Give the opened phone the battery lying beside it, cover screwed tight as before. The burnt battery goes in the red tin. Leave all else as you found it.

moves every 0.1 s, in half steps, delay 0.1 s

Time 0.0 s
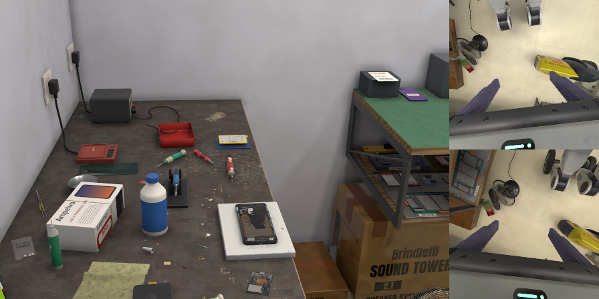C524 R682629532500600500539500408128e733563587 L702610436500600500539500408128e760555389

hold
R500496500 L500496500
R500484500e500484500 L500484500e500484500
R500466500e500466500 L500468500e500466500
R500454500e500456500 L500454500e500456500
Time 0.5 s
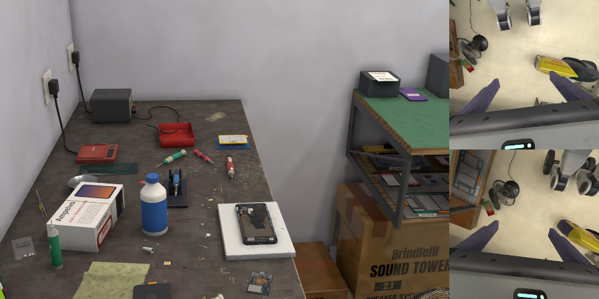C524 R682626532500600500539500408128e733561587 L702607436500600500539500408128e760553389

R500448500e502454499 L500448500e501454502
R500452500e502456499 L500452500e501456502
R500460500e500460500 L500460500e500460500
R500460500e500460500 L500460500e500460500
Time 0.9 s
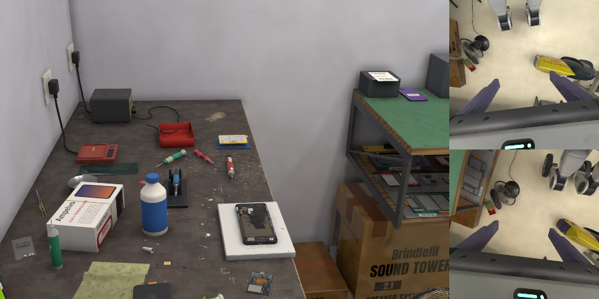C524 R682616532500600500539500408128e733551587 L703596436500600500539500408128e760543390

R500460500e500460500 L500460500e500460500
R500460500e500460500 L500460500e500460500
R500470500e498464501 L500468500e499462498
R500484500e499474503 L500484500e499474496
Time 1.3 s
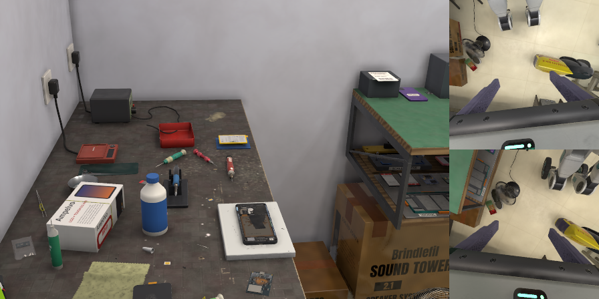C524 R682607532500600500539500408128e733542587 L702587436500600500539500408128e760534390

hold
hold
hold
hold
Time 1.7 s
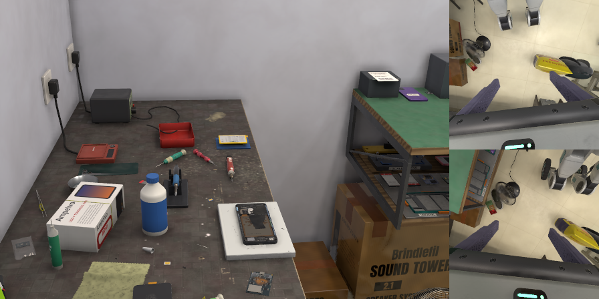C524 R682606532500600500539500408128e733539587 L702586436500600500539500408128e760531389

hold
B500500495
B500500482
B500500466
R501500504 L500500504 B500500452
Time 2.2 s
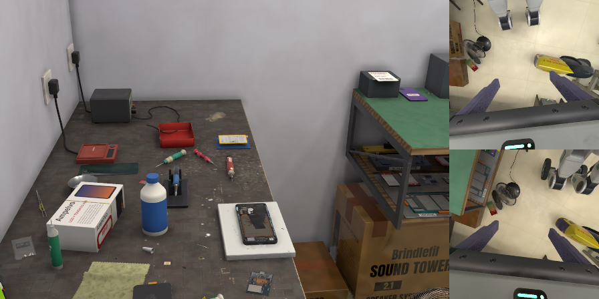C524 R683606534500600500537500407128e736539589 L702586438500600500537500407128e758531390

B500500442
B500500436
L500498500 B500500436
B500500441
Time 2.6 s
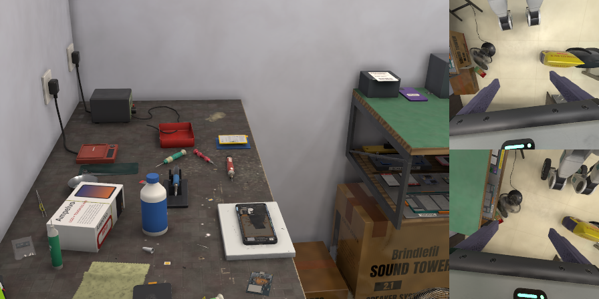C524 R695606555500600500521500402128e756539599 L696586457500600500521500402128e743531400

B500500450
B500500463
L499500498 B500500479
R499500498 B502500494
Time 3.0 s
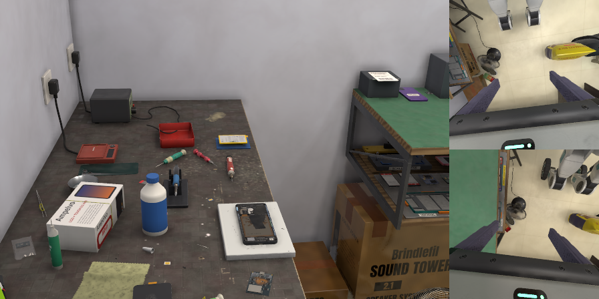C524 R708606571500600499505499400128e775539605 L694586474500600500505500400128e732531410

R497500497 L499500496 B507500501
B515500502
B524500500
L498502501 B533500499
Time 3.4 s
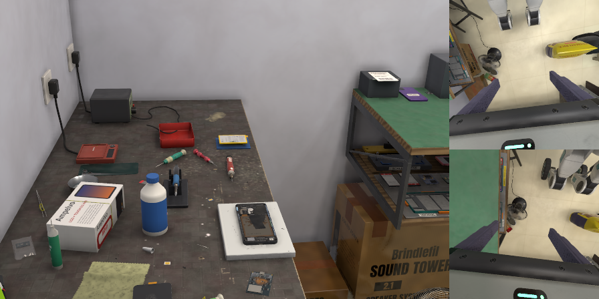C524 R706605571500600500504500400128e773539605 L691586475500600500504500400128e728531410

B540500499
B547500500
R500500500 B553500500
B557500499
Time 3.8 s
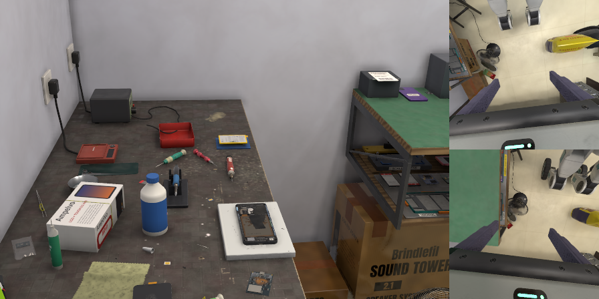C524 R689606571500600500504500400128e756539604 L674586474500600500504500400128e710531410

B561500499
B565500500
B567500500
B568500499
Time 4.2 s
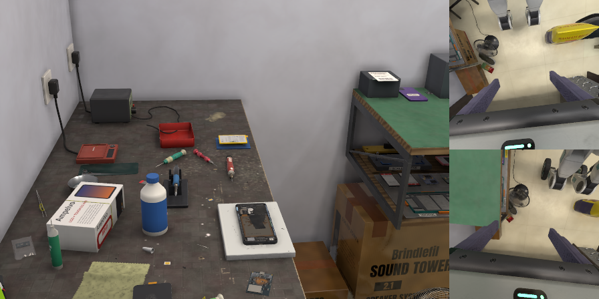C524 R661605570500600500504500400128e729539604 L646586473500600500504500400128e683531409

B567500499
B566500500
B564500500
B561500499
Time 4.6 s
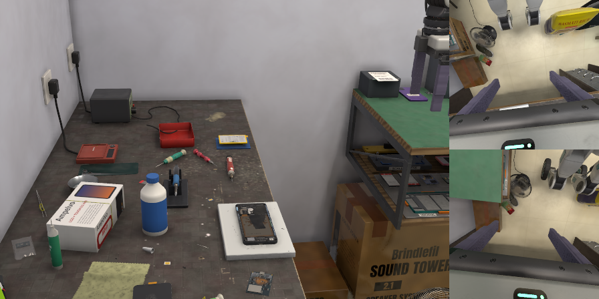C524 R631606569500600500504500400128e699539602 L616586472500600500504500400128e652531408

B556500499
B551500500
B545500500
B538500500
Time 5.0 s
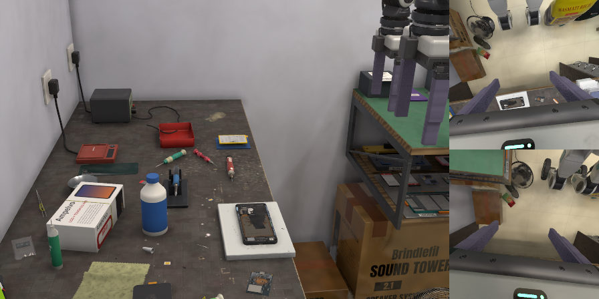C524 R605606568500600500503500400128e673539602 L590586472500600500503500400128e627531407

B530500500
B522500500
B514500499
B507500499
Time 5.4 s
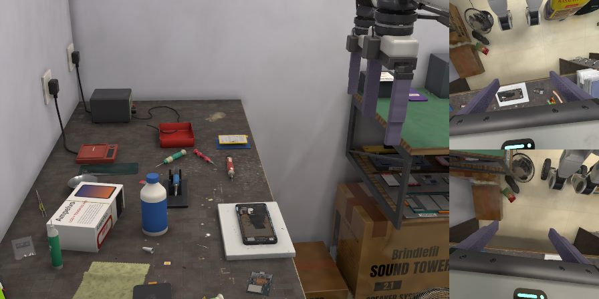C524 R591606568500600500503500400128e659539601 L576586471500600500503500400128e612531407

B507500494
B516500483
B529499471
R496504501 L494504502 B542498459
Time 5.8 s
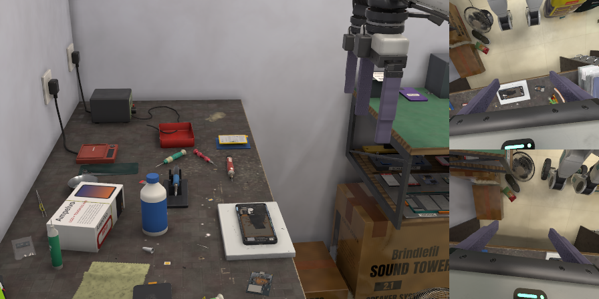C524 R590605570499600500501500400128e657539602 L572586474500600500501500400128e606531408

B551498450
B557497444
R501500502 B561497440
L499500503 B561497438
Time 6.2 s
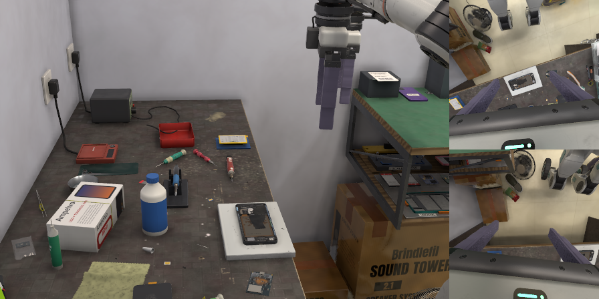C524 R583606584500600500486500401128e655539605 L551586492500600500486500401128e576531422

B559497440
B554497446
B547497453
B537498462
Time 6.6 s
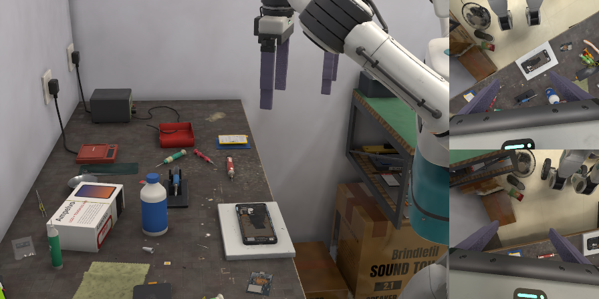C524 R578606602500600500468500405128e653539610 L530586518500600500468500405128e542531444

B526499473
R501498497 L503498497 B513500486
R499498498 L502498495 B503500500
B499500515
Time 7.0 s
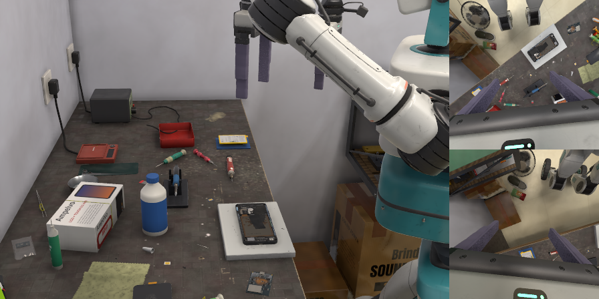C524 R577606612500600500460500408128e653539612 L521586532500600500460500408128e527531457

B499500529
R497500499 B500500542
R497500497 L497500499 B501500553
L499500498 B501500562
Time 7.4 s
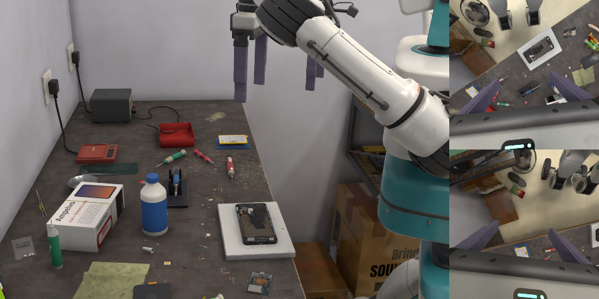C524 R568606607500600500468500405128e643539614 L519586523500600500468500405128e530531449

R497500499 L499500498 B500500568
B500500570
B500500569
L500500500 B500500565
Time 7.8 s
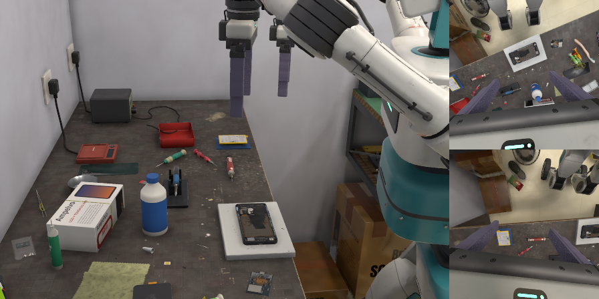C524 R544606593500600500488500401128e615538615 L513586500500600500488500401128e539531431

B500500558
B500500548
R501500502 B500500536
L501500502 B500500522
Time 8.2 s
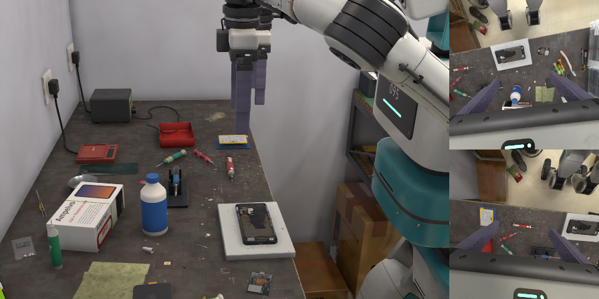C524 R525606577500600500506500400128e592538612 L513586480500600500506500400128e551531416

hold
R503500503 L500500504
hold
L500500500
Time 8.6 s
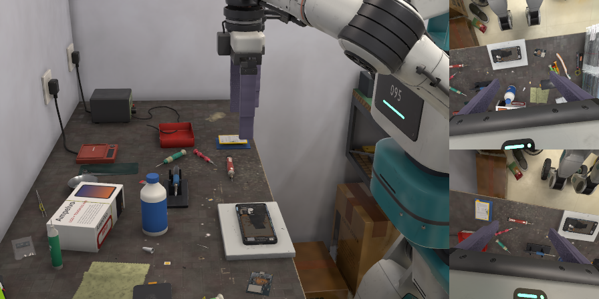C524 R522605573500600500510500400128e587539611 L513586476500600500510500400128e554531414

hold
hold
hold
R500502500 L500502500
R500510500e500510500 L500510500e500510500
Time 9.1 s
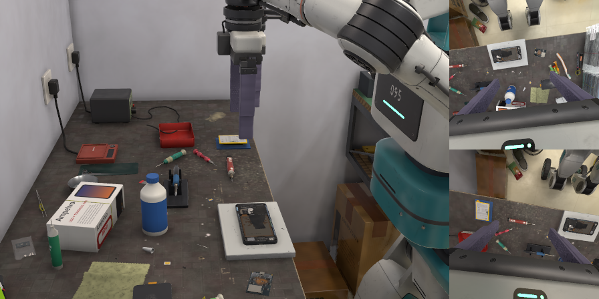C524 R522605574500600500510500400128e588539611 L513586476500600500510500400128e554531414

R500522500e500522500 L500520500e500522500
R500524500e500524500 L500524500e500524500
R500514500e500514500 L500514500e500514500
R500502500
